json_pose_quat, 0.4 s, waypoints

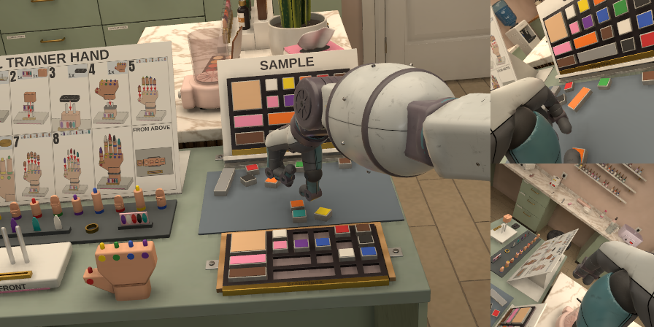R 646 -249 467, 0 0 -100, 100 0 0, 119, tips 21 -14 152, 30 130 154, 6 130 155. L 664 32 -3, 2 -5 -100, -58 82 -5, 13, tips 24 -34 133, 26 -82 135, 9 -54 93. Camera 718 1156 628, 2 -89 -45, -100 2 -10
{"right": {"position": [0.646, -0.249, 0.467], "rotation": [0.001, -0.707, -0.707, 0.001], "gripper": 0.119, "thumb": [0.021, -0.014, 0.152], "index": [0.030, 0.130, 0.154], "middle": [0.006, 0.130, 0.155]}, "left": {"position": [0.664, 0.032, -0.003], "rotation": [0.001, -0.302, 0.953, -0.028], "gripper": 0.013, "thumb": [0.024, -0.034, 0.133], "index": [0.026, -0.082, 0.135], "middle": [0.009, -0.054, 0.093]}}

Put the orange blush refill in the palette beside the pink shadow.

{"right": {"position": [0.647, -0.250, 0.466], "rotation": [0.001, -0.707, -0.707, 0.000]}, "left": {"position": [0.689, -0.067, -0.007], "rotation": [-0.001, -0.515, 0.857, -0.003], "index": [0.025, -0.082, 0.135]}}
